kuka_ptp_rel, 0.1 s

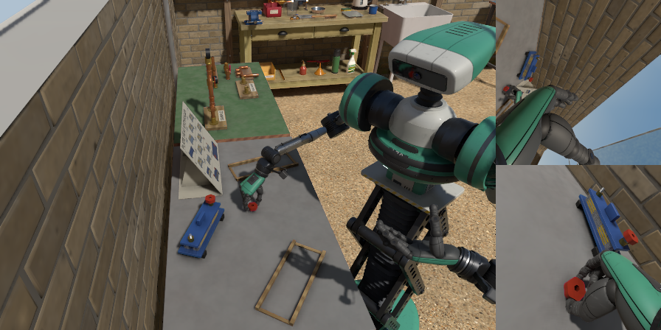R joints -31 36 21 114 41 -52 0, 346 -417 23, 0 0 -100, 100 -2 0, 20, tips 15 22 124, 15 71 126, 7 43 66, -10 40 59, -21 40 53. L joints -9 32 20 123 130 -55 92, 394 209 448, 8 -64 77, -62 57 54, 96, tips 15 12 123, 21 -106 124, 4 -106 125, -13 -107 122, -28 -104 102. Torso joints 384. Base. Camera 1022 481 1028, -48 -66 -58, -80 60 -2

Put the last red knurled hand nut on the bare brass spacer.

R: PTP_REL {A1 -0.41, A2 0.46, A3 1.19, A4 1.50, A5 0.58, A6 -1.43, A7 0.55}
R: GRIP(5.6)
R: SET_middle({middle_x 0.0, middle_y 1.0, middle_z -0.5})
